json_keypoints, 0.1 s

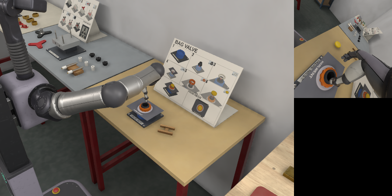R 479 -202 958, -2 -3 -100, 7 100 -4, 66, tips 12 0 104, 20 79 105, 6 78 105, -9 34 55. Base. Camera -224 -1060 1766, 53 61 -59, 75 -66 -1
{"arm": {"points": [482.1, -197.9, 1078.1, 476.1, -244.8, 959.7, 482.4, -159.0, 956.7], "thumb": [12.4, -0.1, 104.3], "index": [19.6, 78.9, 105.5], "middle": [5.7, 78.5, 105.2], "ring": [-8.6, 33.6, 55.0]}, "base": [0.0, 0.0, 0.000]}

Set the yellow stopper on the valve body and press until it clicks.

{"arm": {"points": [475.0, -170.7, 1076.1, 492.2, -215.2, 957.9, 450.9, -139.8, 954.8], "thumb": [12.3, 0.0, 104.3], "index": [20.0, 79.1, 105.5], "middle": [5.8, 78.2, 105.2], "ring": [-8.6, 34.0, 54.7]}, "base": [0.0, 0.2, 0.000]}
